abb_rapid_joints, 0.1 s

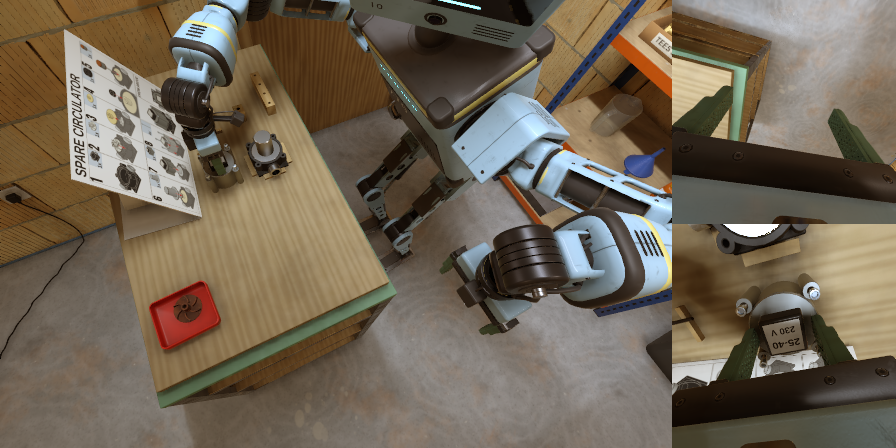R joints 134 17 -112 70 -68 81 -130, 603 -115 99, 0 0 -100, 4 100 0, 61. L joints 60 114 -12 121 119 -98 23, 307 463 232, 0 0 -100, 0 100 0, 110. Torso joints 404. Base. Camera 589 470 838, -21 -36 -91, -89 46 3
T_ROB_R: MoveAbsJ [134.5,17.0,-111.8,69.8,-68.3,81.1,-129.8], vmax, fine, tool0;
T_ROB_R: g_MoveTo 60.9;
T_ROB_L: MoveAbsJ [59.5,113.9,-11.9,120.5,119.0,-98.3,23.4], vmax, fine, tool0;
T_ROB_L: g_MoveTo 110.0;
Set_torso [404.4];
Set_base [0.0,0.0,0.0];

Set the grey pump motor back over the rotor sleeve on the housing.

T_ROB_R: MoveAbsJ [134.4,16.9,-111.8,69.7,-68.3,81.2,-129.9], vmax, fine, tool0;
T_ROB_R: g_MoveTo 20.9;
